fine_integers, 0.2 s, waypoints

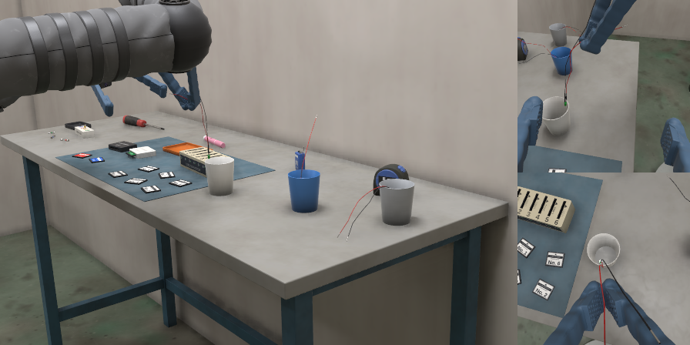R 538 207 1069, 38 28 -88, 59 -81 0, 0. L 457 341 1065, 35 -81 -46, -94 -32 -15, 124. Camera 141 -1103 1296, 37 89 -27, 92 -39 -4
53761,20738,106901,-27659,-9028,-6902,0,45669,34113,106513,18355,-14373,12405,12400

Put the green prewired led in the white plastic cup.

53762,20734,106902,-27659,-9029,-6902,0,45670,34109,106513,18355,-14373,12406,12400
